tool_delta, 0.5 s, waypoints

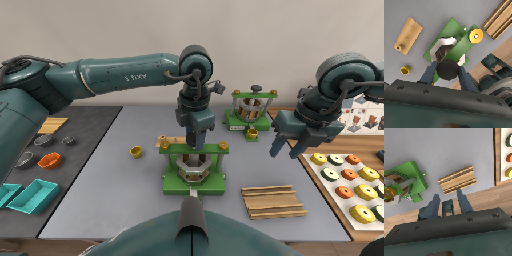R 246 300 224, -1 100 0, 99 1 -11, 41. L 7 300 275, 1 100 0, 46 0 -89, 51. Base. Head 0 43. Camera 528, 0 68 73, 100 0 0

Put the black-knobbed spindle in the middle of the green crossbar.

R499500500 L499501500500500500511 E498500
